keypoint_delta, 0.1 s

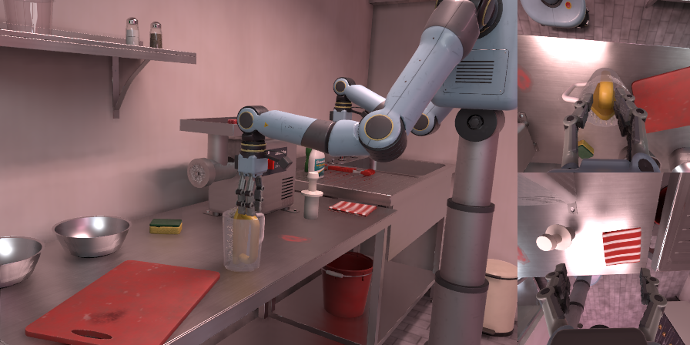R 317 211 1755, 0 100 0, 57 0 82, 104. L -6 305 1156, 1 100 0, -55 1 -84, 37. Camera 1311, 1 18 98, 100 -4 0

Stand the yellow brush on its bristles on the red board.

R500500500 L495504504499501500499501500
